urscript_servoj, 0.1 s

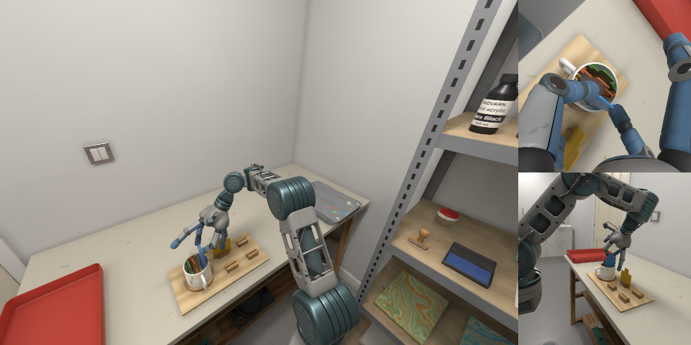R joints 68 -57 32 82 -69 52 51, 528 -5 166, -1 59 -81, 100 1 0, 25, tips 0 -23 157, 97 0 156, 0 21 157, -98 0 155. Torso joints 525. Base. Camera 14 110 725, 71 -52 -48, -59 -81 0
servoj([1.1855, -1.0025, 0.5571, 1.4261, -1.2076, 0.9067, 0.8853])
rq_move(216)
set_thumb([0.000, -0.023, 0.157])
set_index([0.097, 0.000, 0.156])
set_middle([0.000, 0.021, 0.157])
set_ring([-0.098, 0.000, 0.155])
set_torso([0.525])
set_base([0.000, 0.000, 0.0000])

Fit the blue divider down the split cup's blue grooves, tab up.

servoj([1.2360, -1.0698, 0.5936, 1.4669, -1.1075, 0.8694, 0.7772])
rq_move(239)
set_thumb([0.000, -0.014, 0.153])
set_middle([0.000, 0.007, 0.150])
set_base([0.000, 0.000, 0.0003])
